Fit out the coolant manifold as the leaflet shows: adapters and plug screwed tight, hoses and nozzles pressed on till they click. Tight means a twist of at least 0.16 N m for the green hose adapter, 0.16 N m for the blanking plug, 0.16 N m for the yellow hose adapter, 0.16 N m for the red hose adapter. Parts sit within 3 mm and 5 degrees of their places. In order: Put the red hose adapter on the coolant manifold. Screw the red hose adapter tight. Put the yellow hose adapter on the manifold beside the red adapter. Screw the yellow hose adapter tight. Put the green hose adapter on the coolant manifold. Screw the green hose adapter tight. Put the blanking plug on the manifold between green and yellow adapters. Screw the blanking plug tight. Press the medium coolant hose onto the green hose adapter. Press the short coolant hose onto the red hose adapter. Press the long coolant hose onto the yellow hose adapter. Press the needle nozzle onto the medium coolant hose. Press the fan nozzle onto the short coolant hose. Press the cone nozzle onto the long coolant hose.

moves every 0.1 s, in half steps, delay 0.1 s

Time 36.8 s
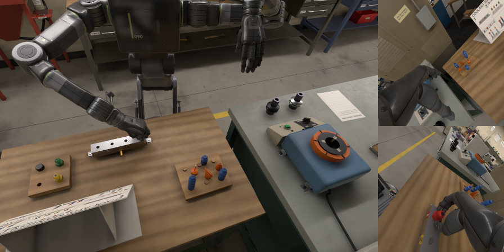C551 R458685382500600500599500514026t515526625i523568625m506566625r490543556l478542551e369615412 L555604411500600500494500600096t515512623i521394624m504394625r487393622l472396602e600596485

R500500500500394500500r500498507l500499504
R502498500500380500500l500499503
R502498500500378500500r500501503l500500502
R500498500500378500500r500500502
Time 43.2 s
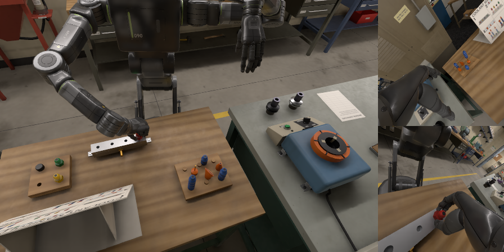C551 R457686382499600500570500572020t515530624i524565625m506565625r490543556l478542551e384619407 L555604411500600500494500600096t515512623i521394624m504394625r487393622l472396602e600595485

R498498502500594498500
R498498502500566498500
R500498502498536498500
R500498502
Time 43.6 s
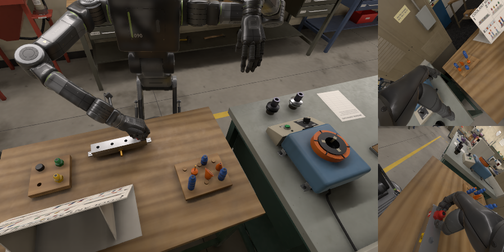C551 R457686382500600501599500516020t514530624i524565625m506565625r490543556l478542551e370617412 L555604411500600500494500600096t515512623i521394624m504394625r487393622l472396602e600595485

hold
hold
R500498502500498500500t503517494i499491497m500493497
Rt501506498i500497499m500498499
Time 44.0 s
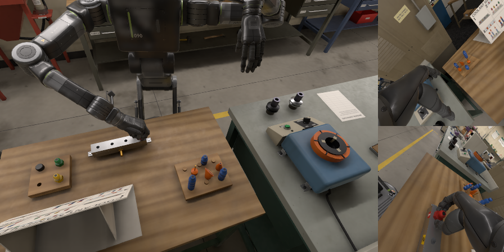C551 R457686382500600500600500509020t514530624i524565625m506565625r490543556l478542551e368616413 L555604411500600500494500600096t515512623i521394624m504394625r487393622l472396602e600595485

R500498502500496500500t500499500i500501500m500501500
Rt500499500i500502500m500502500
R500498502500492500500t500499500i500502500m500502500
R498498502500482500500t500499500i500503500m500503500
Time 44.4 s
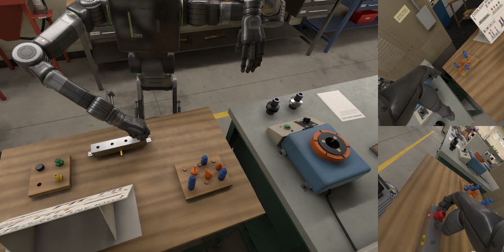C551 R457686382500600500599500511025t514527624i524566625m506566625r490543556l478542551e369616413 L555604411500600500494500600096t515512623i521394624m504394625r487393622l472396602e600595485

R498500500500448500500t500495500i500505500m500505500r500499501l500499501
R500500500500412500500t501495500m500503500r500499502
R502498500500388500500t501496500m500502500r500498506l501498505
R502498500500384500500t501499500m500501501r500499504l501499504
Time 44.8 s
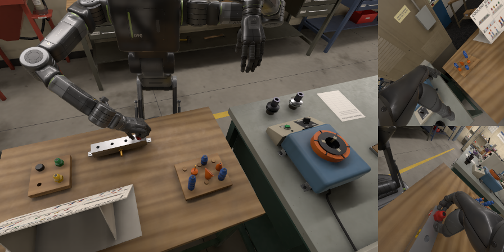C551 R457686382500600500586500550034t514522624i524571625m506570625r490542557l478541552e375619410 L555604411500600500494500600096t515512623i521394624m504394625r487393622l472396602e600595485

R500498500500384500500r500499507l501498504
R498498502500384500500l500500504
R496496503500382500500r500499504
R496498503498384502500l500500502
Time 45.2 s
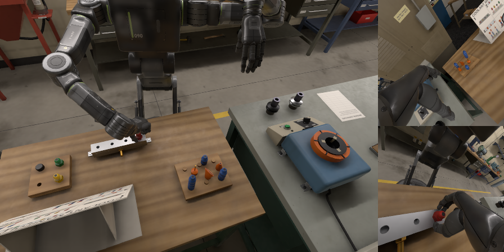C551 R458686382501600500526500597035t515522624i524571625m506572626r490541565l479539558e395619404 L555604411500600500494500600096t515512623i521394624m504394625r487393622l472396602e600595485

R498496500498384502500l500500501
R498498500498384502500
R498498500498384502500
R498498502498384502500
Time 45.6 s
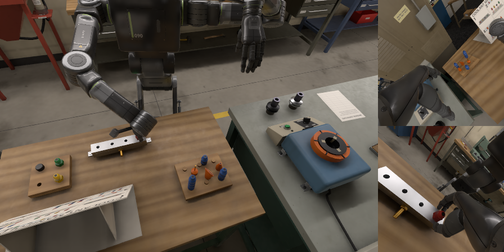C551 R458686382501600500450500587035t515522624i524571625m506571626r490540566l478539559e412616403 L555604411500600500494500600096t515512623i521394624m504394625r487393622l472396602e600595485

R496498503498386500500
R496498501498386500500
R496498503498384500500
R498498502500384500500
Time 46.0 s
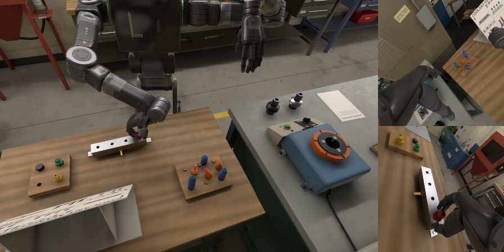C551 R458686382501600500403501526035t515522624i524571625m506571626r490540566l478539559e416611402 L555604411500600500494500600096t515512623i521394624m504394625r487393622l472396602e600595485

R498498502500386502500
R496498501500388500500
R496498503500386500500
R496498503500386500500e439478500
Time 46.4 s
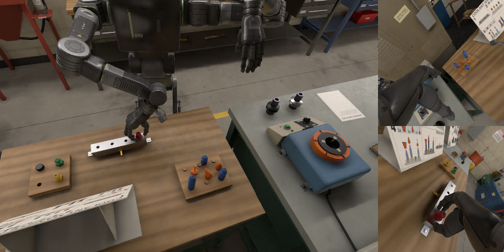C551 R458686383500600500413500451035t515522624i524571625m506571626r490540566l478539559e412603401 L555604411500600500494500600096t515512623i521394624m504394625r487393622l472396602e600595485

R496498503500384500500e416496504
R496498501500386498500
R496498501500388498500
R498496500498386498500
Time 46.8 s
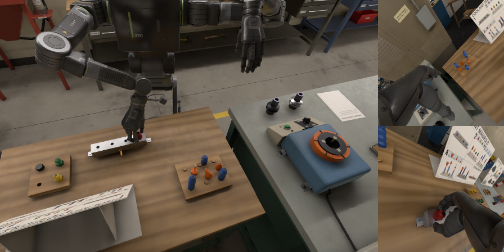C551 R458686383500600500474500404035t515522624i524571625m506571626r490540566l478539559e397600402 L555604411500600500494500600096t515512623i521394624m504394625r487393622l472396602e600595485

R498498500500386498500e413476525
R498498500500388498500e400506531 Le500500502
R496498499500410498500e414522531
R493502497500436498500e439530524
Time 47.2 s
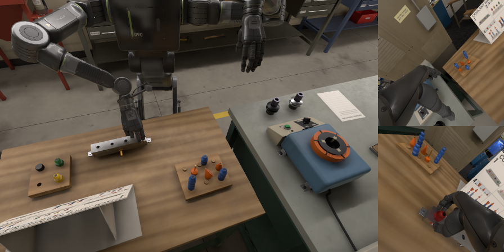C551 R458685383499600500547500412035t515522624i524572625m506571626r490540566l478539559e380595406 L555604411500600500494500600096t515512623i521394624m504394625r487393622l472396602e600594486

R497496494500466498500 L498494500500500500500
hold
hold
hold
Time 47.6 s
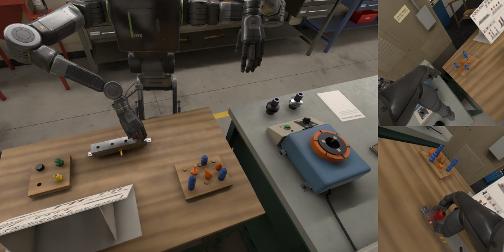C551 R457685383500600500565500424035t515522624i524571625m506571626r490540566l478539559e373598409 L555604411500600500494500600096t515512623i521394624m504394625r487393622l472396602e600595485

R498498500
Rt500505500i500495500m500495500
R498498498i500491500
R500498498500502500500i500496500m500494500
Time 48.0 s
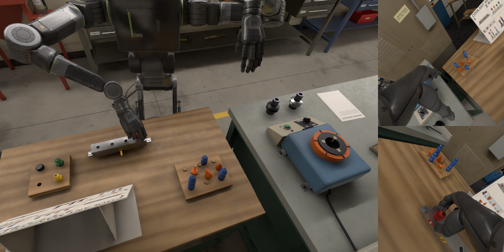C551 R457685383500600500565500424030t515524624i524569625m506569626r490540566l478539559e373598409 L555604411500600500494500600096t515512623i521394624m504394625r487393622l472396602e600595485

Rt500504500i500495500m500494500
R498500502500504500500t500506498i499497499m500497498
R498500500500508500500t502523493i498489497m500490496r500501498l501500498
R498500500500518500500t504537484i497483493m500484491r500500497
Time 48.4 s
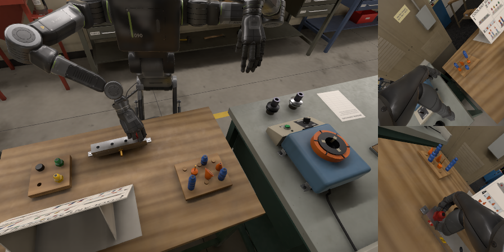C551 R458685382500600500563500423022t515527624i524564625m506564625r490540566l478539559e373598409 L555604411500600500494500600096t515512623i521394624m504394625r487393622l472396602e600595485

R498498500500532500500t505534486m499484493l501501497
R500498500500558500500t504527491i498486496m499488495r500500497
R500498502500588500500t504524491i498488496r500500497l501500498
R500498502500608500500t504524492m500490496l500500498
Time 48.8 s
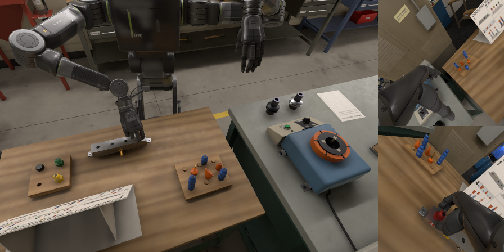C551 R458686382500600500539500408020t514528624i524563625m505563624r491540562l479540556e375602408 L555604411500600500494500600096t515512623i521394624m504394625r487393622l472396602e600595485

R500498502500614500500t504525491m500489496r499500497l500500498
R500498502500616500500
R502498502500616502500i498487496r500501497l500501498
R502498502500616502500t504523492i498488496m500489495l500501498
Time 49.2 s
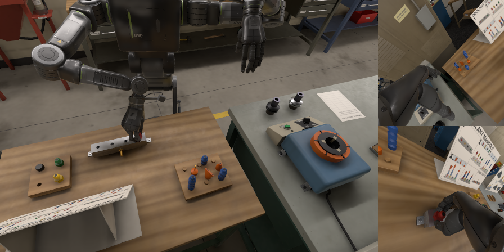C551 R458686383501600500464500407020t514529624i524563625m505564625r490540559l479540554e389612404 L555604411500600500494500600096t515512623i521394624m504394625r487393622l472396602e600595485

R502500502500614502500t503522493m500490496r500501498l500501498e588510491
R502500502500614500500t503521494i498489497r499501499e589474489
R502498502502614500500t503520494r499501499l500501499e587450489
R502498500502616500500m500491496r500501499e572464496
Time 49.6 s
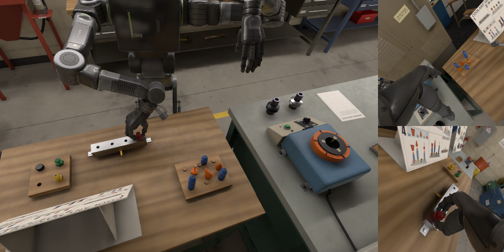C551 R458686382500600500409500458020t514529624i524564625m506564625r490541557l478541552e406615403 L555604411500600500494500600096t515512623i521394624m504394625r487393622l472396602e600595485

R502498500502618500500t503519494r500501499e559480500
R502498500500616500500t503518494r500501499
R502498500500616498500
R502500500500616498500t503517495
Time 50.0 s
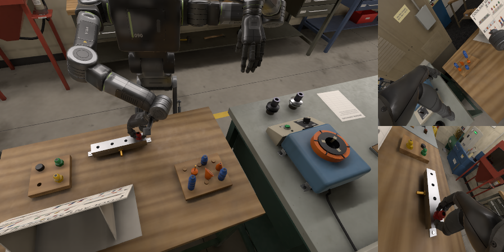C551 R458686382499600500406500534020t515529624i524565626m506564625r490542556l478542551e417611402 L555604411500600500494500600096t515512623i521394624m504394625r487393622l472396602e600595485

R500498500502616498500t502518494r500501500
R500498498502616498500i498487496m500490496
R500500498500616498500t502519494
R500500500500614498500
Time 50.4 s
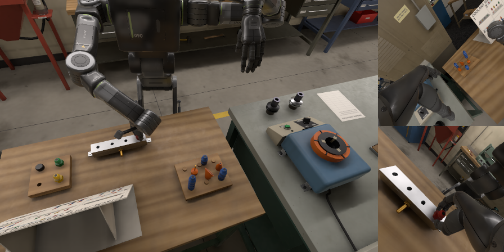C551 R458686382500600501457499590020t515529624i524565626m506564625r490543556l478542551e415616403 L555604411500600500494500600096t515512623i521394624m504394625r487393622l472396602e600595485

R500498500500616498500
R500498500500608498500
R502498500500592498500t506519494m499489496
R506498497497574496500t507517495i498491497m499488496
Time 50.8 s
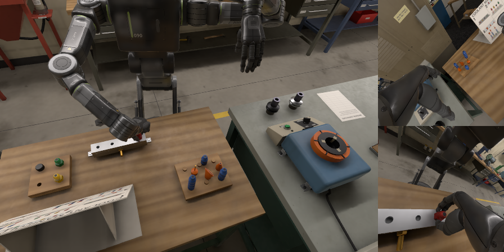C551 R457686382499600501529499596018t511530623i524561625m506566625r490543556l478542551e400620404 L555604411500600500494500600096t515512623i521394624m504394625r487393622l472396602e600595485

R506498497497558496500
R507498495498538498500t510516495i498493497m499487495
R507498495500520498500
Rt511515495i498495498m499488495
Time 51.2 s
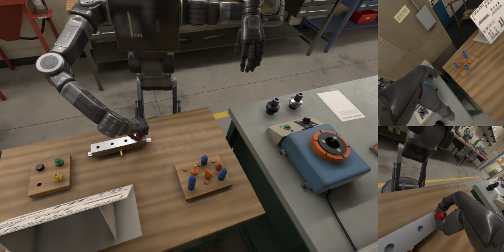C551 R457686383499600501559500581018t510530623i525560624m506566626r490543556l478542551e389621406 L555604411500600500494500600096t515512623i521394624m504394625r487393622l472396602e600595485

R507498493497504496500
Rt512517495m499487495
Rt512518495i497494498m499486495
Rt509514496i498495498m499489496
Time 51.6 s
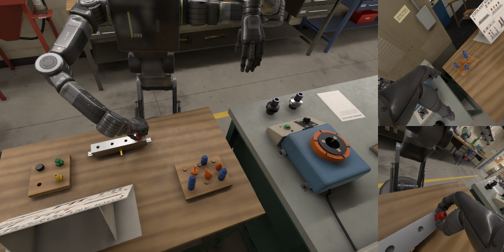C551 R457686383500600501560499580018t511530623i524560624m507566625r490543556l478542551e388622407 L555604411500600500494500600096t515512623i521394624m504394625r487393622l472396602e600595485

R509498494498500498500t503505499i499498499m500496499
Rt499499500i500501500m500501500
R509498494498498498500t500499500m500501500
R508498497498496498500t500498500i500502500m500502500
R508496497498492498500t500498500i500503500m500502500
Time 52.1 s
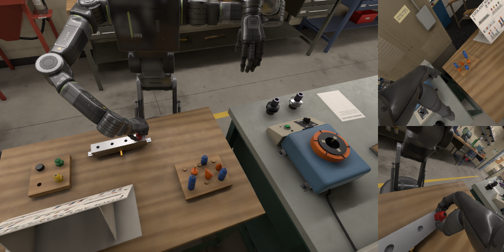C551 R457686382500600501559499581021t511529623i525561625m507568626r490543556l478542551e388622407 L555604411500600500494500600096t515512623i521394624m504394625r487393622l472396602e600595485

R508494497498488498500t500494500i500508500m500505500r500499501l500499501
R506486497498480498500t502493500i500511500r500500503l500500503
R502480498498470500500t503494501i499511500r500498506l500499504
R498476500500464500500t503497501i498506501r500499503l501497504
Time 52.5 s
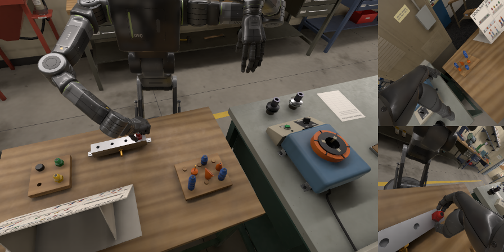C551 R458684382500600500550500586034t512523623i526571625m507573626r490543558l478542553e391621406 L556604411500600500494500600096t515512623i521394624m504394625r487393622l472396602e600595485

R498474502500456500500i498501501r500498506l501498505
R496480503500432500500r500499505
R498488502498406500500t501500500
R500494502500392500500i500499500l500500502
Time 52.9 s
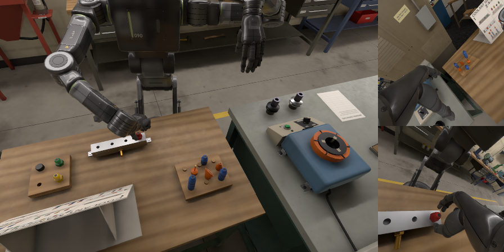C551 R458680382500600500515500599038t514521624i524574626m507574626r490540565l479539558e398618404 L555604411500600500494500600096t515512623i521394624m504394625r487393622l472396602e600595485

R500496502500388500500e578470493
R500494502500386500500
R498494502498388500500e548446496
R497494505498388500500
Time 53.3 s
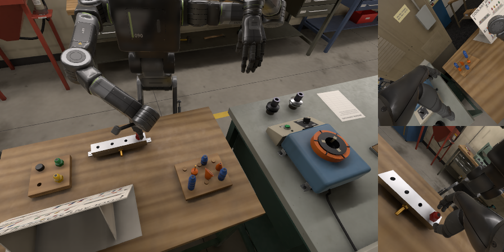C551 R459680382501600500443500582038t515521624i524573626m507574626r490540566l478539560e413613402 L556604411500600500494500600096t515512623i521394624m504394625r487393622l472396602e600595485

R494492501498394500500
R489484496500422502500 L496498503
R478472488500454502500
R452470470500470500500
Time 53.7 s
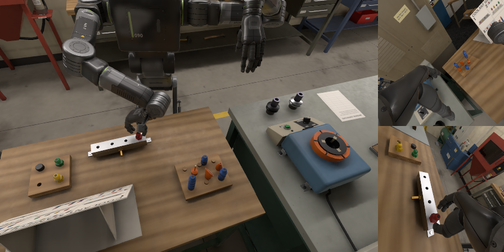C551 R457678381500600500406500533038t515521624i524573626m507574626r490540566l478539560e416604402 L555604411500600500494500600096t515512623i521394624m504394625r487393622l472396602e600594485

R432480457500468500500
R416490447500464500500
R412496446500460500500
R409498442500458500500e436474505
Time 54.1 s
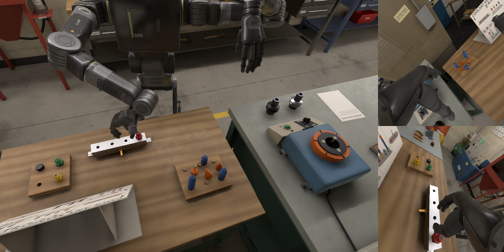C551 R444674372500600500401500511038t515521624i524573626m507574626r490540566l478539560e407599401 L555604411500600500494500600096t515512623i521394624m504394625r487393622l472396602e600594485

R411498442500458500500e437470509
R411496442500460500500e439478510
R411498442500460500500e430490516
R409498444498458500500e428496518
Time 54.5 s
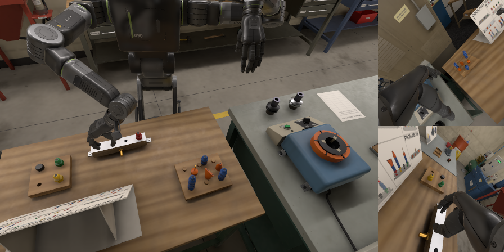C551 R427674360500600501401500483038t515521624i524573626m507574626r490540566l478539560e394594402 L555604411500600500494500600096t515512623i521394624m504394625r487393622l472396602e600595485

R409500444498458500500
R411498444498460498500
R411498444500460498500
R411500444500458500500
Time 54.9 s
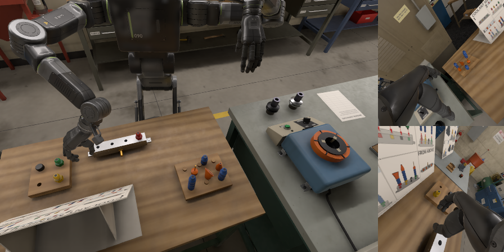C551 R410674349501600500410501456038t515521624i524573626m507574626r490540566l478539560e380593406 L555604411500600500494500600096t515512623i521394624m504394625r487393622l472396602e600595485

R411504444498458500500
R418510447498462500500
R430520455498466500500
R450526468498474500500
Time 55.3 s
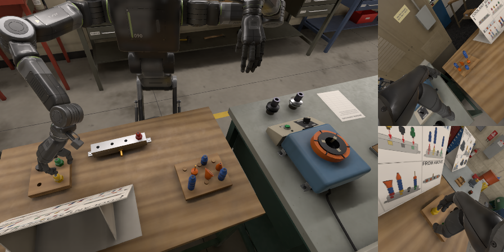C551 R394676338500600501425501434038t515521624i524573626m507574626r490540566l478539560e370593410 L555604411500600500494500600096t515512623i521394624m504394625r487393622l472396602e600595485

R471528483498482498500
R486522492498490498500
R496514499500494500500
hold
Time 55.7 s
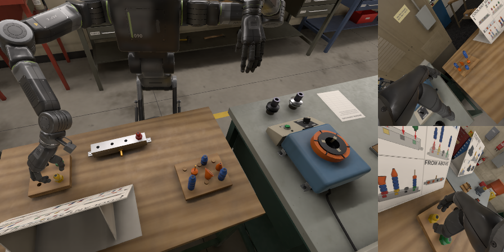C551 R389681334500600500434500425038t515521624i524573626m507574626r490540566l478539560e366596412 L555604411500600500494500600096t515512623i521394624m504394625r487393622l472396602e600595485

hold
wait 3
R498504502
R496512503
R496524503498502498500
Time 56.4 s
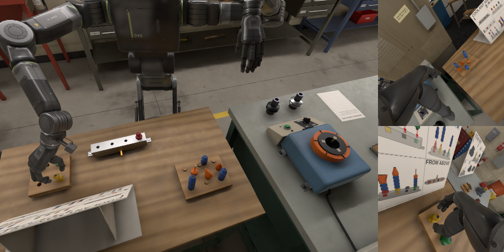C551 R389682334500600500434500425038t515521624i524573626m507574626r490540566l478539560e366597412 L555604411500600500494500600096t515512623i521394624m504394625r487393622l472396602e600595485

R496532503
R499532504
R498524502
R498514502
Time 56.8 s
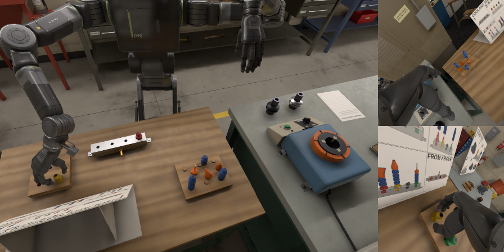C551 R388687334501600500433500425038t515521624i524573626m507574626r490540566l478539560e367600411 L555604411500600500494500600096t515512623i521394624m504394625r487393622l472396602e600595485

R498506500
hold
hold
hold
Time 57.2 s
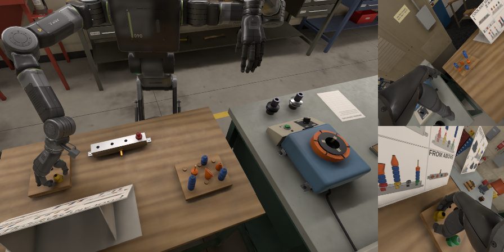C551 R388689334501600500433500426038t515521624i524573626m507574626r490540566l478539560e368602411 L555604411500600500494500600096t515512623i521394624m504394625r487393622l472396602e600595485

Rt500505500i500493500m499493500
Rt500511500i500489500m499489500
Rt501511498i499494499m499494498r500500499l500500499
Rt500501500i500498499m500498499r500500501l501500500
Rt501507498i499495498m500495498r499500500
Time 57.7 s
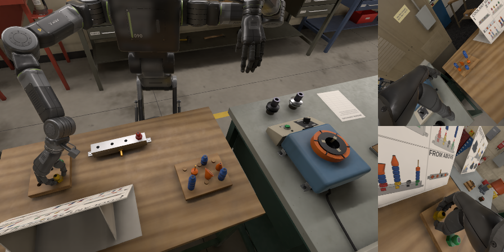C551 R388689334501600500433500426023t515528624i523566625m506566625r490540565l478539559e368602411 L555604411500600500494500600096t515512623i521394624m504394625r487393622l472396602e600595485

Rt502521494i499486497m500487496r500500498l500500498
Rt504537484i497480493m499481492r500500497l500500497
Rt505541480i497479492m499480491r500500497
Rt504538483i497481493m499482492r500500497l501501497
